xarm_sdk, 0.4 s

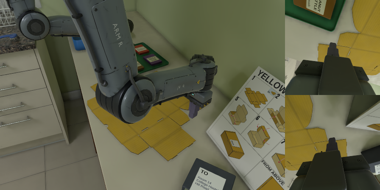R 416 -206 872, 0 0 -100, 2 -100 0, 0. L 406 223 872, 0 0 -100, 2 -100 0, 0. Base. Camera -103 -579 1461, 47 62 -63, 79 -61 -1
right.set_servo_cartesian([416.2, -206.0, 872.1, 179.9, 0.1, 1.0])
right.set_gripper_position(0)
left.set_servo_cartesian([406.2, 222.7, 872.5, 179.9, 0.0, 1.2])
left.set_gripper_position(0)
base.move(0.0, 0.0, 0.0)

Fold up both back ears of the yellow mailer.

right.set_servo_cartesian([415.5, -204.2, 861.3, 179.9, 0.1, 1.0])
right.set_gripper_position(2)
left.set_servo_cartesian([406.5, 222.2, 860.9, 180.2, -0.1, 1.4])
left.set_gripper_position(13)
base.move(0.1, 0.0, 0.0)
